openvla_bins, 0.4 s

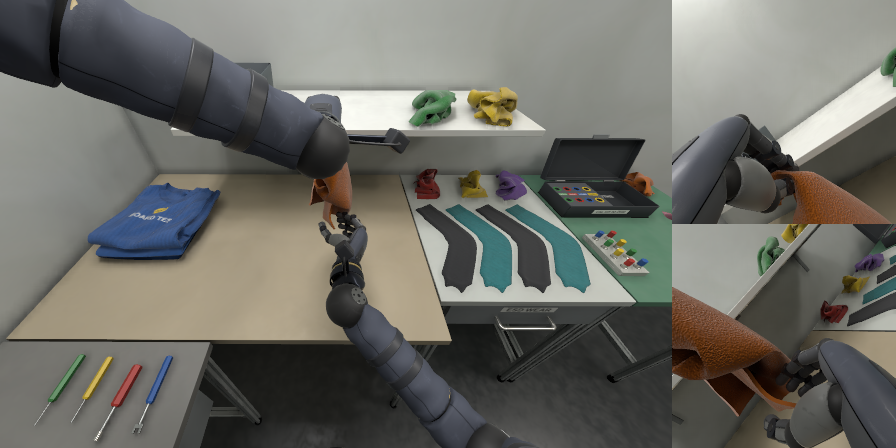R -8 -5 614, -57 -48 66, 82 -39 42, 34, tips 15 22 124, 21 71 126, 4 72 125, -13 72 122, -28 75 109. L -13 -171 513, -3 12 99, 3 99 -12, 0, tips 12 -37 124, 22 -52 126, 2 -54 127, -13 -47 121, -28 -49 110. Base. Head 0 43. Camera 656, 0 -73 -68

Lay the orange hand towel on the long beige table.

128 128 128 128 128 128 59 128 130 128 128 122 128 128 124 128 128 124 128 128 124 128 128 128 128 128 128 128 0 128 128 128 128 128 128 128 128 128 128 128 128 128 128 128 128 128 128 128 128
